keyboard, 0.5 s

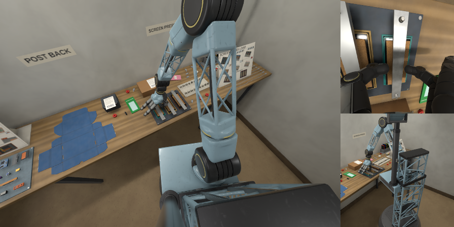R -103 772 527, -19 98 -11, -85 -22 -47, 36, tips 0 -32 158, 30 121 160, 0 28 160, -30 125 157. Base. Camera 805, 0 85 53, 100 0 0

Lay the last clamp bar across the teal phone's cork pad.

> a17 r38 s2 i1 e2 thumb 0 2 -1 index 0 2 0
